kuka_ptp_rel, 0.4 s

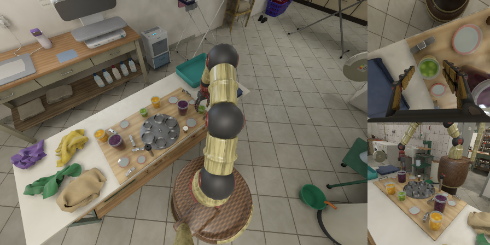R joints 40 40 26 82 1 32 -25, 515 -397 75, 0 0 -100, 26 97 0, 82. Torso joints 327. Camera 34 144 1004, 42 -31 -86, -59 -80 0

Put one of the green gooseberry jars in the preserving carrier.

PTP_REL {A1 0.02, A2 0.24, A3 0.04, A4 -0.18, A5 0.00, A6 -0.10, A7 -0.03}
GRIP(52.1)
